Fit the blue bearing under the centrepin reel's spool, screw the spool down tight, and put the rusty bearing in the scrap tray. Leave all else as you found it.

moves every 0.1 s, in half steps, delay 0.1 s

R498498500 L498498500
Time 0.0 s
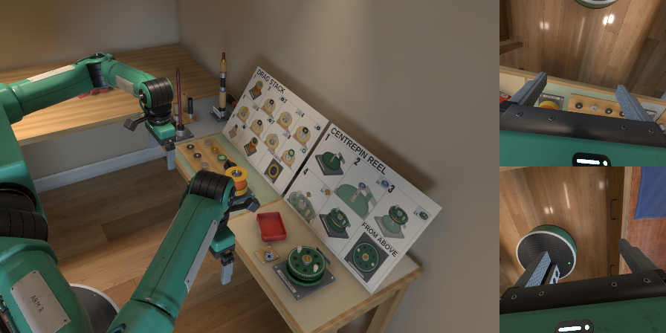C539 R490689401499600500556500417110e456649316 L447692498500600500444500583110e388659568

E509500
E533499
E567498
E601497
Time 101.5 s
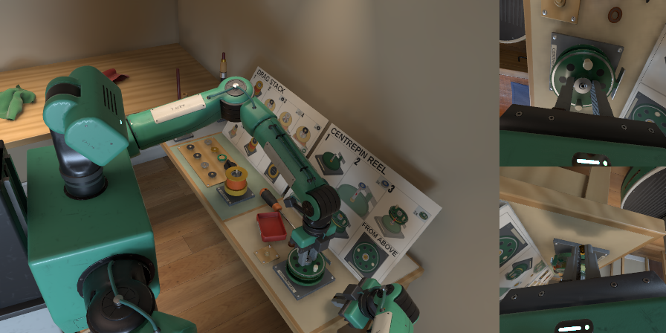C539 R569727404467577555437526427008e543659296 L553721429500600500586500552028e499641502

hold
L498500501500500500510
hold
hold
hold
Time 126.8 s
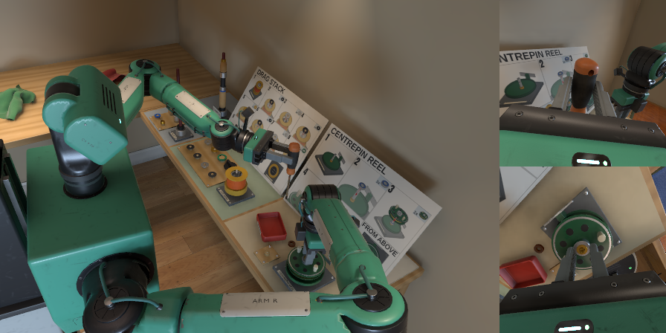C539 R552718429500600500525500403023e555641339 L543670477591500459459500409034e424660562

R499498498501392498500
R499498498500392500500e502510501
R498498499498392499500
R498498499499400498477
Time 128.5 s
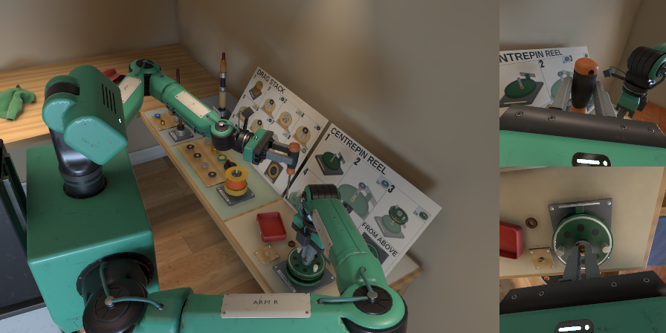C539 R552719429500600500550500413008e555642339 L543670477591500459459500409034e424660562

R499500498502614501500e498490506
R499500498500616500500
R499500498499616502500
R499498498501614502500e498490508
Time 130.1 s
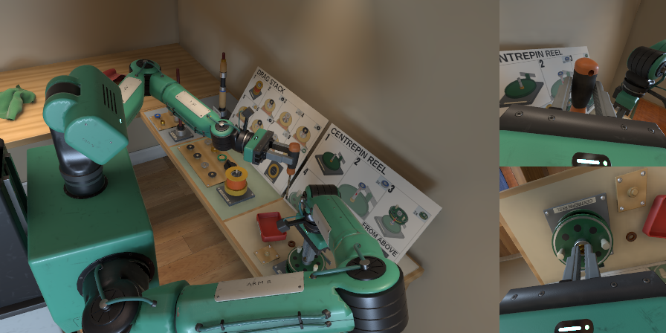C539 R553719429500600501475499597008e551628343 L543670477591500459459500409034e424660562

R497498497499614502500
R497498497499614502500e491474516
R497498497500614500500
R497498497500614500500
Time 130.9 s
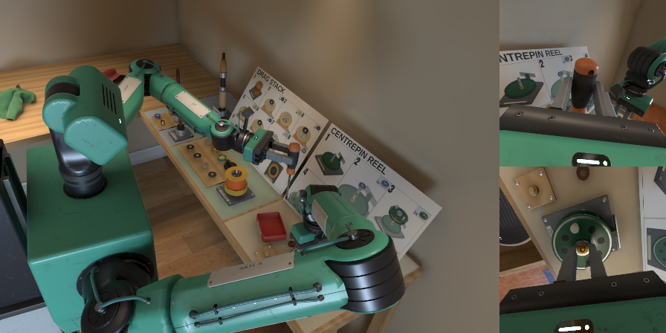C539 R552719429500600500595500531023e548619348 L543670477591500459459500409034e424660562

hold
R499500498500500500500
hold
R499498498
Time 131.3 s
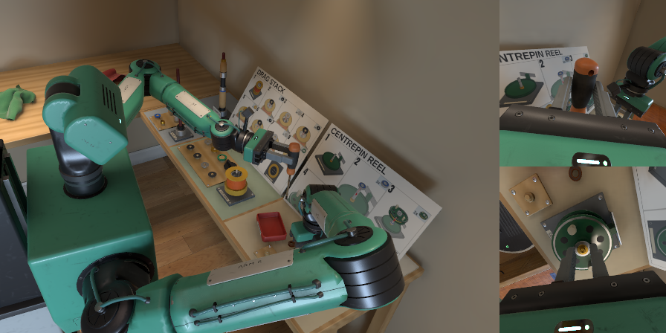C539 R552719429500600500596500529023e548619348 L543670477591500459459500409034e424660562

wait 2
R499498498500454500500
R499498498500408500500e511522493
R499500498501386498500
R498500499499384498500
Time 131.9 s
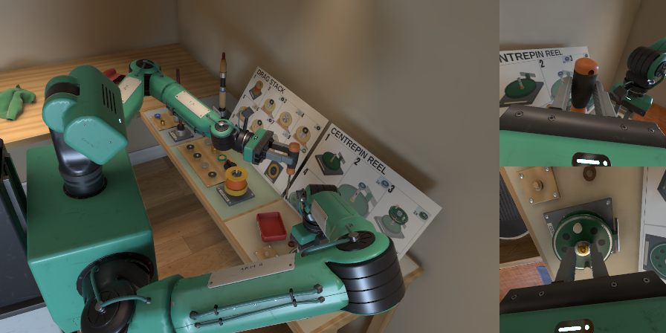C539 R553719429500600500576500565023e549622346 L543670477591500459459500409034e424660562

R498500499499382498500
R499498498498382499500
R499498498500384500500e509528490
R499498498500384500500
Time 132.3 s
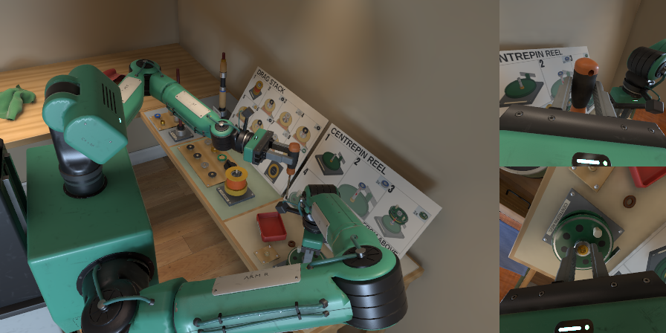C539 R552719429500600500513500599023e551626344 L543670477591500459459500409034e424660562

R499498498501386498500
R499498498501384498500e506520495
R498498499500384500500
R498498499498384499500
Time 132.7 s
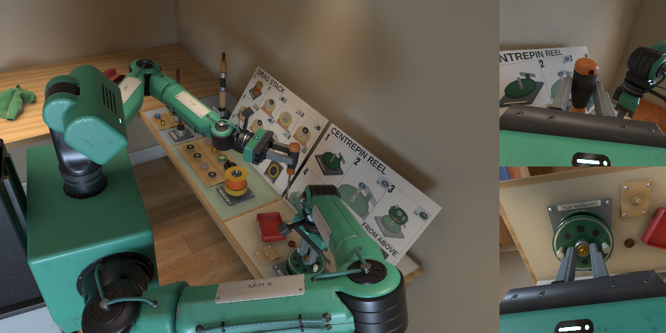C539 R552719429500600500428500569023e552632342 L543670477591500459459500409034e424660562

R499500498500384500500e506520495
R499500498501384498500
R499498498501382498500
R498498499499384498500
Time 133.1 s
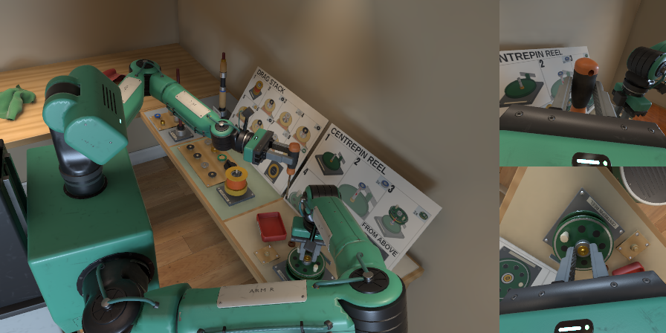C539 R552719429500600500400500493023e553636340 L543670477591500459459500409034e424660562

R499498498498384499500e504516499
R498498499500384500500
R499500498500384500500
R499500498500384500500e502514499
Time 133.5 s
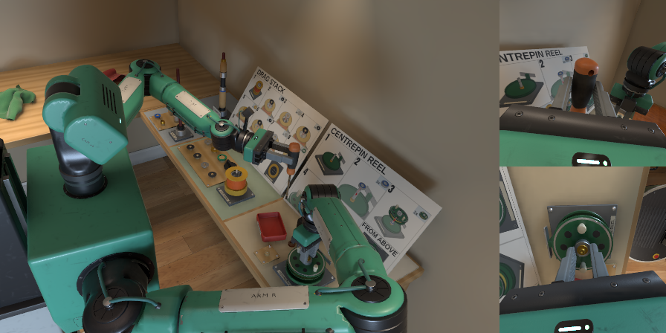C539 R552719429500600500438500421023e554639339 L543670477591500459459500409034e424660562

R499498498500384500500
R498498499501382498500
R498498499499384498500e504514501
R499498498499386498500
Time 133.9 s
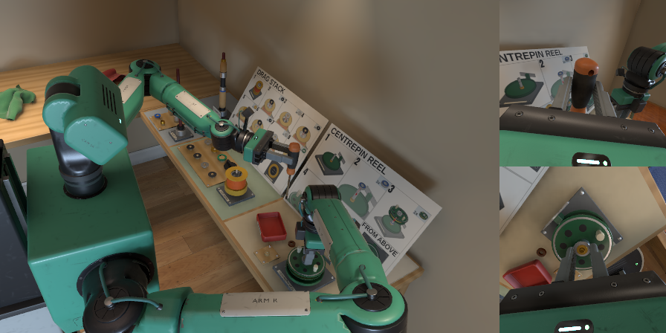C539 R552719429500600501517501401023e555642339 L543670477591500459459500409034e424660562

R499498498498384499500
R499500498500382500500e502512501
R498500499500382500500
R498498499501392498477
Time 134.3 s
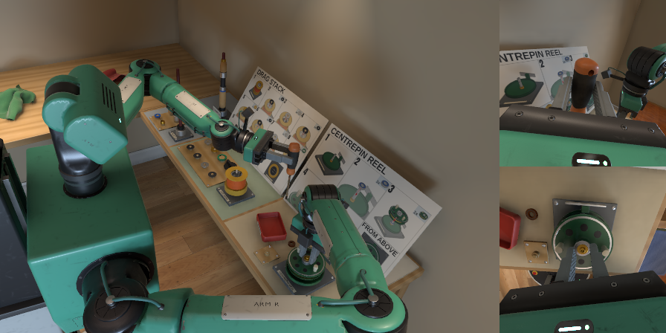C539 R553719429500600500584500446023e555644338 L543670477591500459459500409034e424660562

R499498498501438498500
R499498498500494500500
R499498498500552500500e499492504
R499498498500594500500
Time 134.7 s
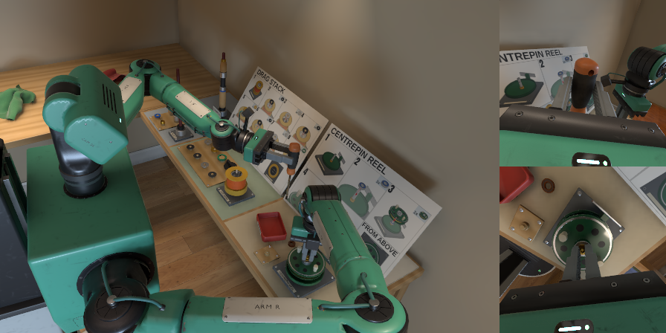C539 R553719429500600501598500479008e555645338 L543670477591500459459500409034e424660562

R499498498500612500500
R499498498499616502500e499488504
R499498498501616502500
R499498498502616501500
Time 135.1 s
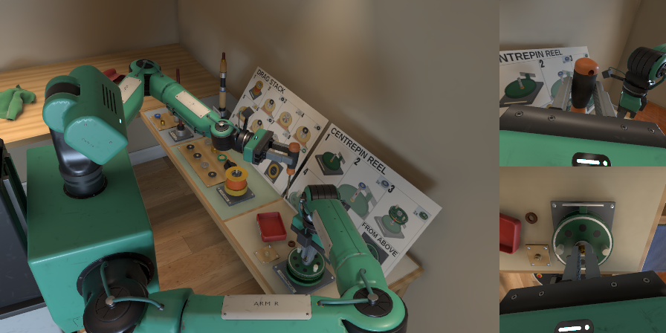C539 R552719429500600500550500413008e555642339 L543670477591500459459500409034e424660562

R499498498500616500500e498490506
R499498498500614500500
R499498496500616500500
R499498496502616501500e497486503
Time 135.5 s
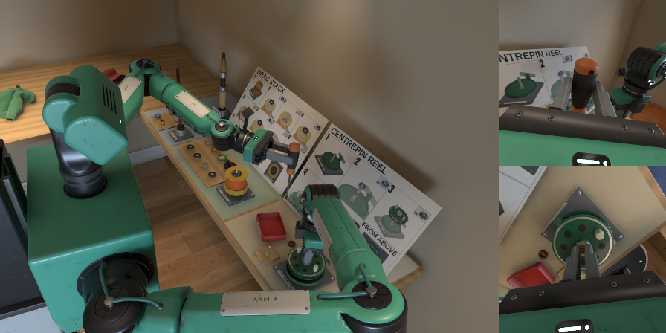C539 R552719429500600500480500402008e554640340 L543670477591500459459500409034e424660562

R499498496502616501500
R499498496499616502500
R499498496499616502500e498486508
R499498496500616500500
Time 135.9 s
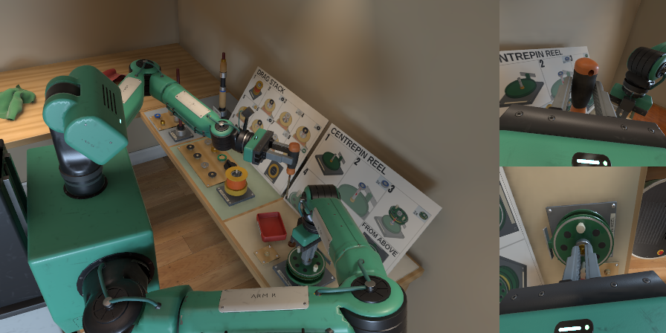C539 R552719429500600500414500449008e554638340 L543670477591500459459500409034e424660562

R499498496500616500500
R499498496500614500500e496484505
R497498495499616502500
R497498495499616502500e495480511
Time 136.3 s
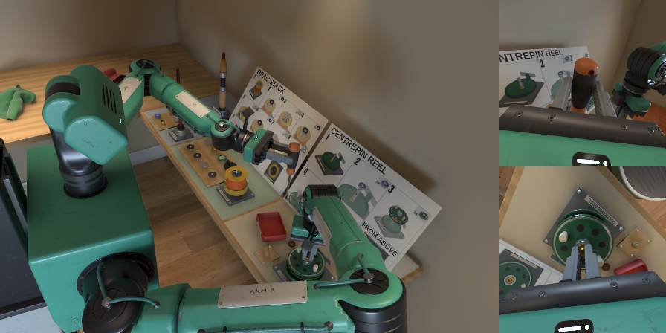C539 R553719429500600501408500538008e553633341 L543670477591500459459500409034e424660562

R497498495499616502500
R497498495500616500500
R497498495500616500500
R497498495499608502500e494478513
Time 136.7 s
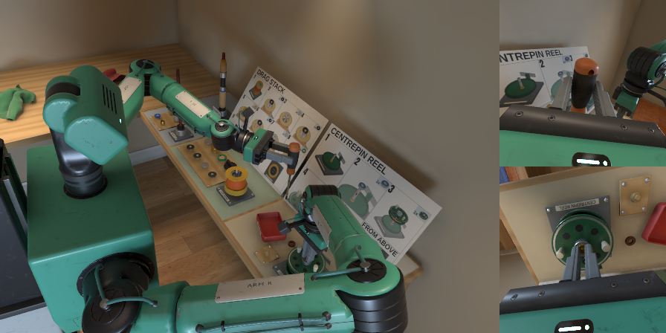C539 R553719429500600501466500594008e552629343 L543670477591500459459500409034e424660562

R497498495499570502500
R499498498500528500500
hold
hold
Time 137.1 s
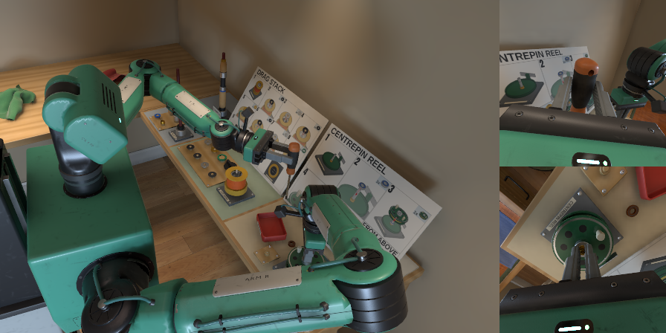C539 R552719429500600500508500600008e551627344 L542670477591500459459500409034e424660562

hold
R499498496500544500500
R499498496500582500500
R499498496500566500500
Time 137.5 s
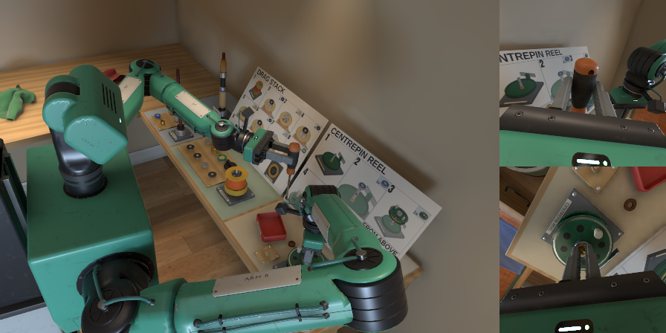C539 R552719429500600501535499594009e550625344 L543670477591500459459500409034e424660562

hold
hold
hold
R499498498500500500515
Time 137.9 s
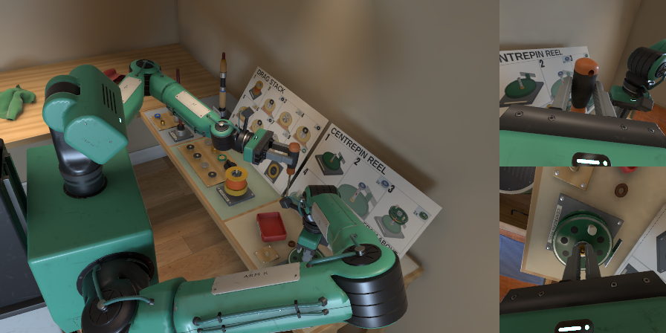C539 R552719429500600501546499589008e550625344 L543670477591500459459500409034e424660562

hold
hold
R499498498
R499498498498478499500
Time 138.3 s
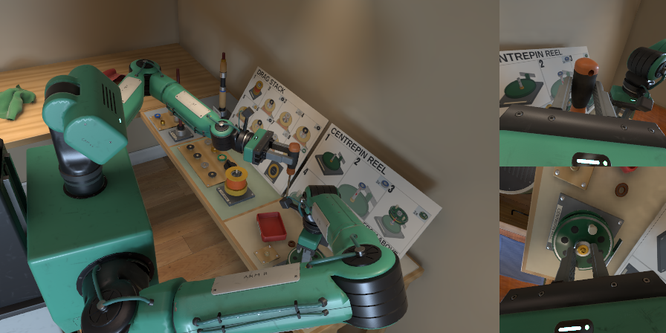C539 R552719429500600501546499589023e550625344 L543670477591500459459500409034e424660562

R499498498498442499500
R499498498500414500500e506518495
R499498498500402500500
R499498498501402498500
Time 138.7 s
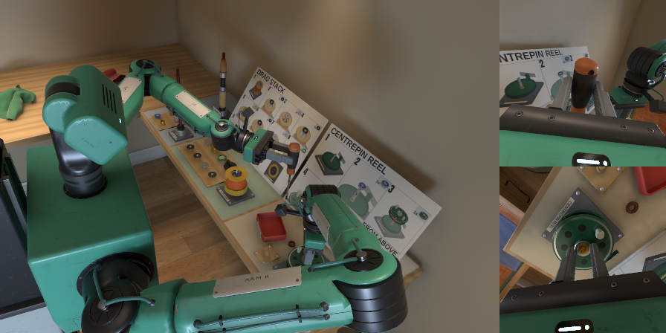C539 R553719429500600500503500600023e551627344 L543670477591500459459500409034e424660562

R498498499501402498500
R498500499500402500500
R498500499498402499500e506518500
R499498498501402498500
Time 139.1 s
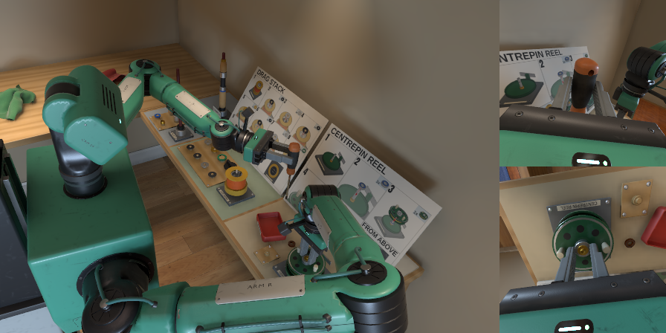C539 R553719429500600500431500572023e553632342 L543670477591500459459500409034e424660562

R499498498501402498500
R499492498500422500500e502510499
R499480498500460500500
R497472497504486499537
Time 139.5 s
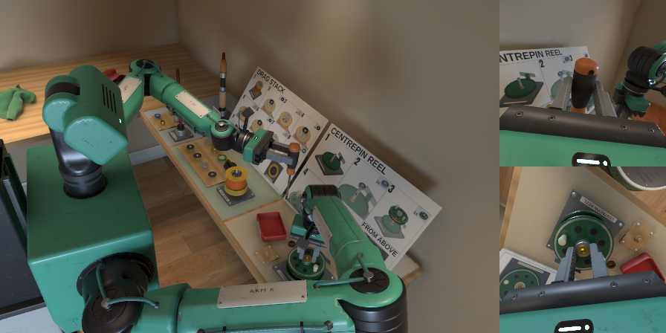C539 R553717429500600500404500527023e553633341 L543670477591500459459500409034e424660562

R497470491513494498500
R497476482526488497500 L499498491
R496486472539482495500 L502498480
R493490467550476494500 L508498461500498500500
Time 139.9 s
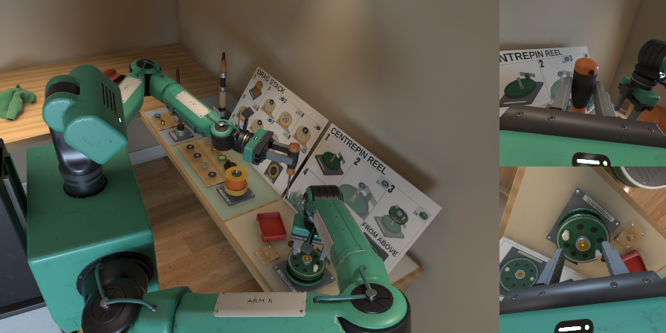C539 R552713426501598517402498519060e551635327 L543670476591500459459500409034e425660562

R493490462556474496500 L515498438
R493488462554474496500 L519498418500496500500
R494488465552476495500e454560385 L520498406
R493488475541480496500 L522496402500496500500
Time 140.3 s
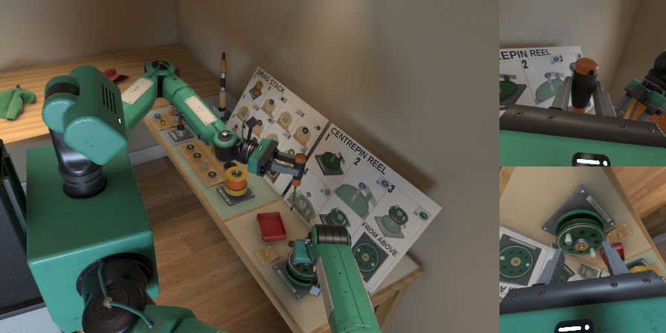C539 R551711420499587549400498502060e546644305 L546670463592500461461500408034e437659559

R493492481528486496500 L520496400501496498500e617488446
R495496490515492498500 L521498404501496498500
R497496497 L521498404500496500500
R498496501502500501500 L519502412500496500500
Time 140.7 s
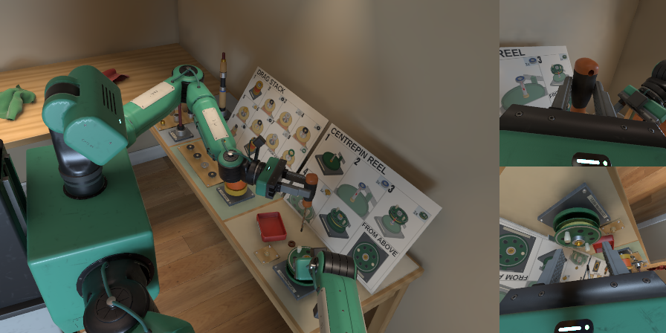C539 R550710416495577564400500492060e539652291 L551670442593499464464500407034e460656549

L514506427
L509512450500498500500
L501516475
L498516493
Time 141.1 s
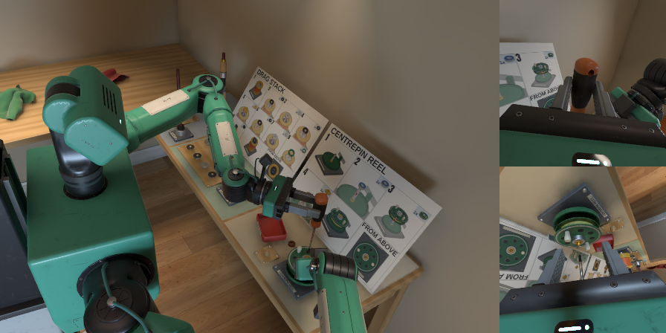C539 R550710416495576564400500493060e539652291 L554673428594500466466500406034e477658536

hold
L498500501
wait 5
R495498503 L497498503
L496498505
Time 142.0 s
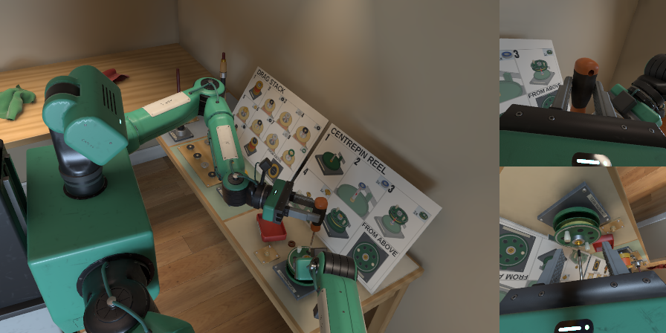C539 R550710416495576564400500493060e539652291 L554674428594500466466500406034e478660536

hold
hold
hold
L498508499
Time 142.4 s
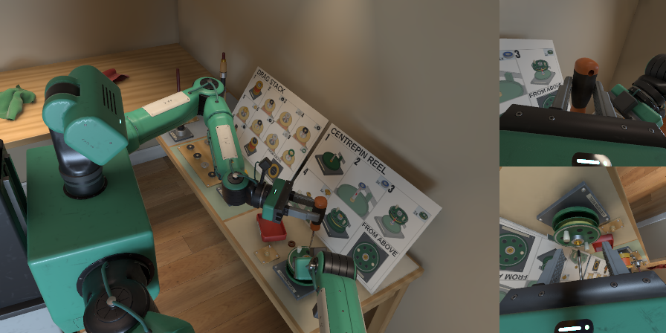C539 R550710417495577564400500493060e539652291 L554674429594500466466500406034e477660536

L496516501
L496520501
L498514501e499510502
L498510501e499504502
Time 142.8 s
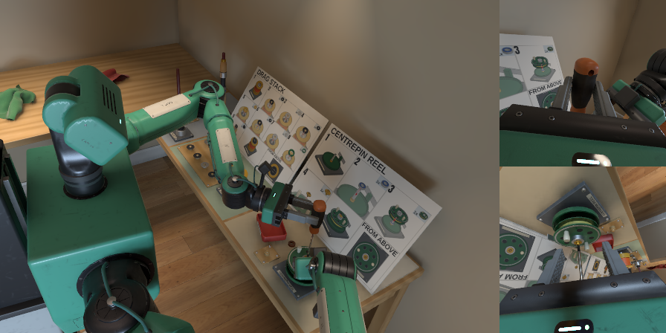C539 R550710417495577564400500493060e539652291 L554678429594500466466500406034e477662536

L498508501e501502498
L498510501e501506498
hold
hold
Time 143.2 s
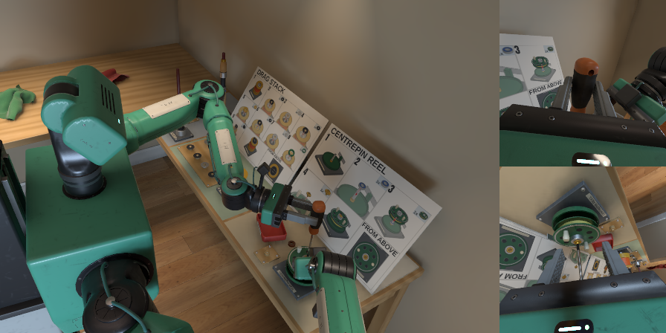C539 R550709417495576564400500493060e539652291 L554678429594499466466501406034e477662536

L500510500
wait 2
L500510500499516502500
L498510499499530502500
L498508501501538502500
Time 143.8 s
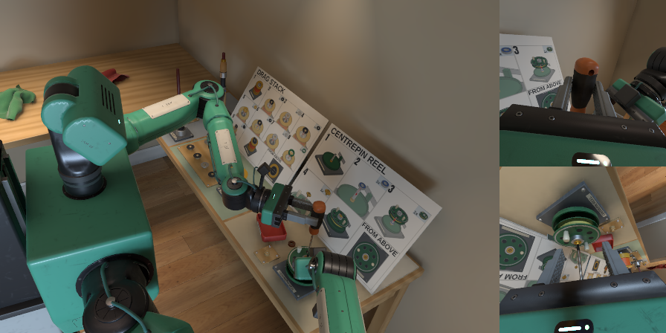C539 R550710417495576564400500493060e539652291 L554678428591498459459500409034e474663539

L496508499503538503500
L496508499503538503500
L496508499504538501500
L496506501504538501500
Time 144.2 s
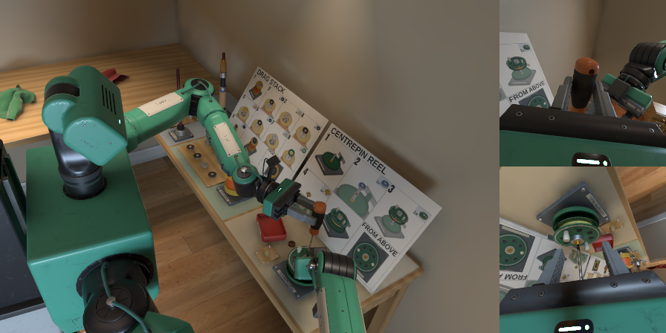C539 R550710417495576564400500493060e539652291 L554678428577498436436500423034e466667545

L496506501504538501500
L496506501504538501500
L496508501502536501500
L496508501502526501500
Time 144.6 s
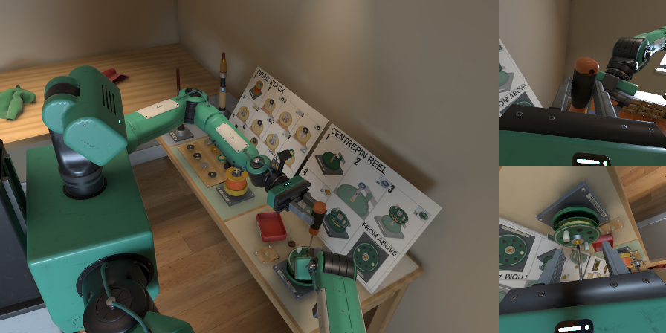C539 R550710417495577564400500493060e539652291 L554678428560499420420500440034e463676546

L496508501502516501500
L496508501502510499500
L498508501502510501500
L498508499502510501500
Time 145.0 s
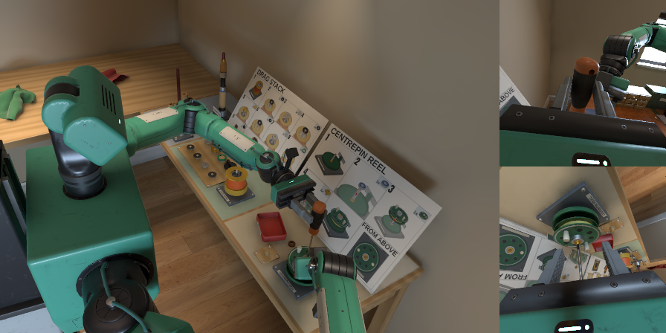C539 R550709417495576564400500493060e539652291 L553678428549498413413500451034e463685544

L498508499504510501500
L498508499502510501500
L498508501502510501500
L498508501502508501500
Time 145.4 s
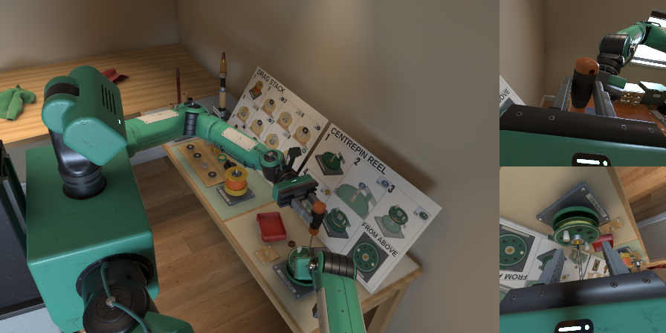C539 R550710417495577564400500493060e539652291 L553678428544499410410500456034e463686543

hold
L498508499502504501500
L498508499502504501500
L498508499502506501500
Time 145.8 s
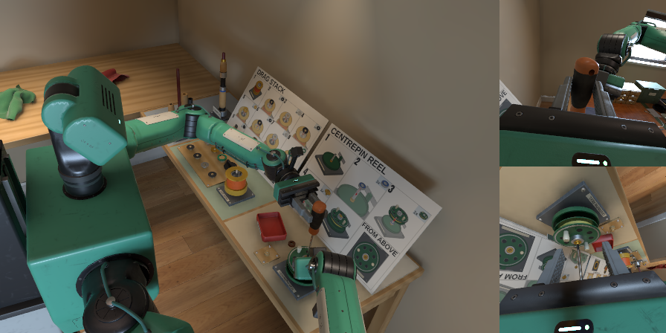C539 R550709417495577564400500493060e539652291 L553678428541499409409500459034e464688543

hold
L498508499502506499500
L496508499502508499500
L498508499502510501500
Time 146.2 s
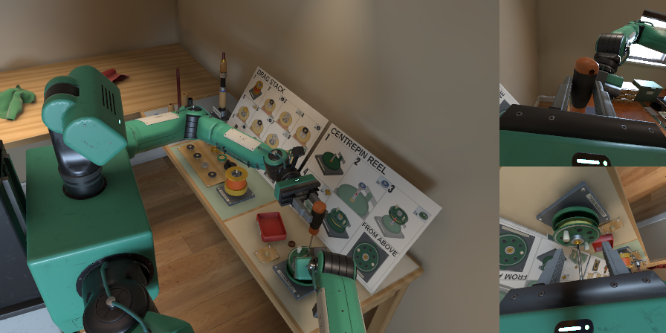C539 R550709417495577564400500493060e539652291 L553678428538499407407500462034e464689542

L498508501502510501500
L498508501502510501500
L496508501502510501500
L496508499502510501500
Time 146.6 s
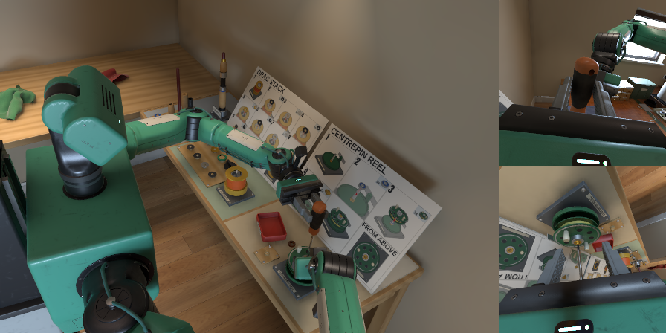C539 R550709417495577564400500493060e539652291 L553678428533499406406500467034e465690541

hold
L496506499504506501500
L496506501504506501500
L498506501502506501500
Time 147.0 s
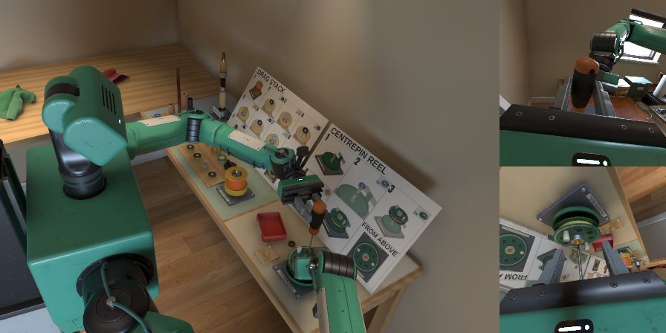C539 R550710417495577564400500493060e539652291 L553678428530499405405501470034e466690540

L498498499500500500500
hold
hold
hold
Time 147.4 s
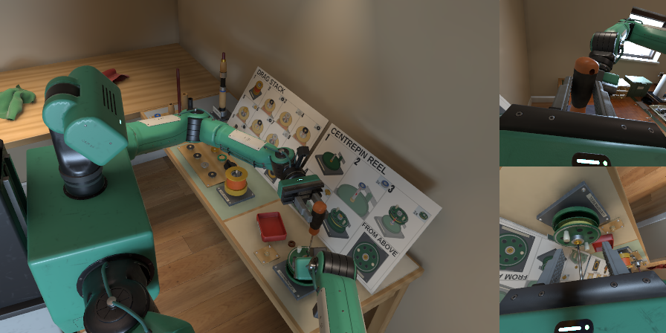C539 R550710417495577564400500493060e539652291 L553678428531499405405500469034e466690540

hold
L498498501500496500500
L498496501500494500500
L496488501500494500500
